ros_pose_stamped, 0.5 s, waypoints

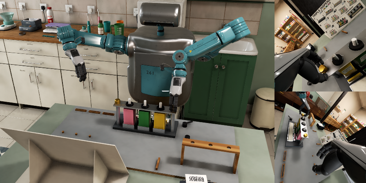R 463 -327 253, -1 1 -100, 72 70 0, 32, tips 15 23 124, 24 70 125, 6 70 125. L 485 136 164, -1 1 -100, -100 -6 1, 31, tips 15 -24 124, 24 -70 125, 6 -70 125. Base. Camera 1622 247 834, -86 -21 -46, -24 97 0
right_pose: {position: {x: 0.4625, y: -0.3274, z: 0.2532}, orientation: {x: -0.388, y: -0.922, z: -0.002, w: 0.005}}
right_gripper: {position: 0.0319}
right_thumb: {thumb_x: 0.0147, thumb_y: 0.0233, thumb_z: 0.1244}
right_index: {index_x: 0.0238, index_y: 0.0698, index_z: 0.1253}
right_middle: {middle_x: 0.0064, middle_y: 0.0705, middle_z: 0.1253}
left_pose: {position: {x: 0.4852, y: 0.1362, z: 0.1638}, orientation: {x: 0.728, y: -0.686, z: -0.008, w: 0.001}}
left_gripper: {position: 0.0312}
left_thumb: {thumb_x: 0.0150, thumb_y: -0.0239, thumb_z: 0.1242}
left_index: {index_x: 0.0241, index_y: -0.0704, index_z: 0.1250}
left_middle: {middle_x: 0.0062, middle_y: -0.0697, middle_z: 0.1250}
base: {forward: 0.0000, left: 0.0000, turn_left: 0.000}

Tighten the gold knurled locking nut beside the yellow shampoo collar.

right_pose: {position: {x: 0.4627, y: -0.3278, z: 0.2527}, orientation: {x: -0.388, y: -0.922, z: -0.002, w: 0.005}}
right_gripper: {position: 0.0324}
right_thumb: {thumb_x: 0.0148, thumb_y: 0.0233, thumb_z: 0.1245}
right_middle: {middle_x: 0.0064, middle_y: 0.0704, middle_z: 0.1254}
left_pose: {position: {x: 0.4860, y: 0.1352, z: 0.1638}, orientation: {x: 0.975, y: -0.220, z: -0.008, w: 0.000}}
left_gripper: {position: 0.0314}
left_thumb: {thumb_x: 0.0148, thumb_y: -0.0237, thumb_z: 0.1242}
left_index: {index_x: 0.0241, index_y: -0.0700, index_z: 0.1250}
left_middle: {middle_x: 0.0062, middle_y: -0.0696, middle_z: 0.1250}
